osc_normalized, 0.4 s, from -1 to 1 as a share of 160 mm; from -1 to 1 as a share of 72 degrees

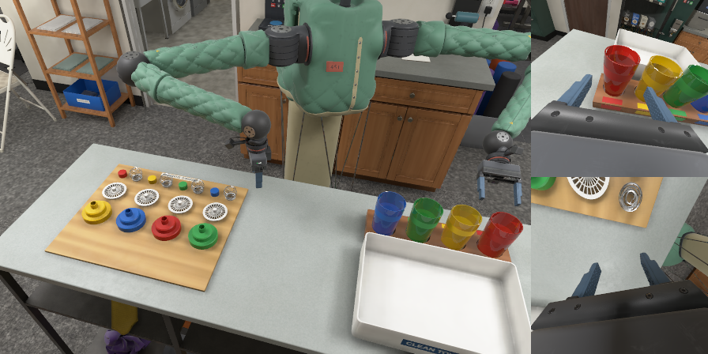R 520 -408 138, 0 1 -100, -100 1 0, 70. L 766 317 154, 85 -39 -34, -42 -91 0, 92. Base. Camera 1441 -554 987, -73 14 -67, 18 98 1

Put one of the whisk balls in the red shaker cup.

[-0.216, -0.446, -0.175, 0.000, 0.000, 0.000, -0.28, -0.001, -0.002, 0.001, 0.000, 0.000, 0.000, -0.67, 0.000, 0.000, 0.000]
